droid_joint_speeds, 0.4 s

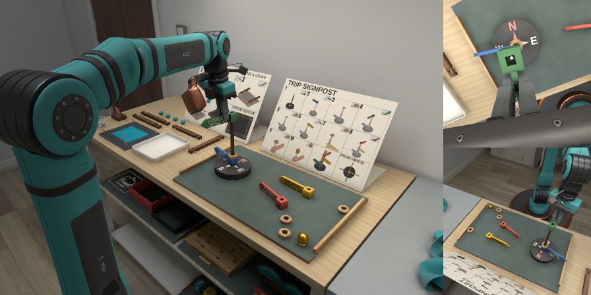R joints -31 -4 100 -4 78 -148, 564 284 229, 14 0 -99, 0 -100 0, 7. Camera 39 -519 624, 47 75 -47, 83 -55 -3

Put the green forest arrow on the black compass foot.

[0.00, 0.00, 0.03, 0.00, -0.03, 0.00, 1.00]
